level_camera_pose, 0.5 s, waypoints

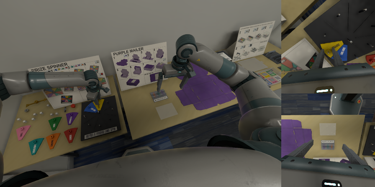R 171 498 370, 0 100 0, -99 0 -17, 128. L -311 680 385, -18 98 3, -13 0 -99, 34. Base. Camera 1517, 0 83 55, 100 0 0
R543625343500600500401500483128 L422670346482598503487500401034 B500500500

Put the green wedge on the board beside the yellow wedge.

L408658339486599504473500404039
